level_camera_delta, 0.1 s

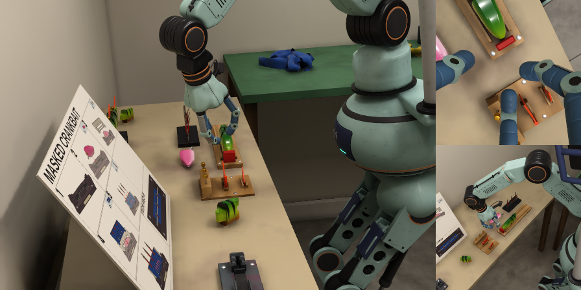R -23 458 1203, 23 93 27, 59 8 -80, 42, tips 0 -45 147, 18 11 147, -18 11 146. Base. Camera 1398, -2 38 93, 100 6 0

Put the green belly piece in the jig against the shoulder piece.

R501501480504457506500t500500500i500499500m500500500 B500500500
